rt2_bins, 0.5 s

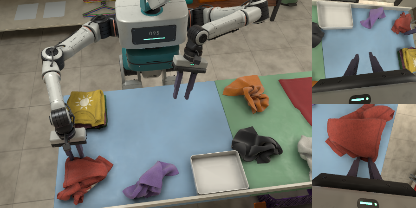R 608 -383 17, 9 0 -100, 0 -100 0, 32. L 469 72 181, 34 -25 -91, 0 -97 26, 40. Base. Camera 1194 -113 1115, -60 7 -80, 12 99 -1

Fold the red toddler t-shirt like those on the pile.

0 128 128 125 128 128 128 206 128 128 128 128 128 128 176 128 128 128
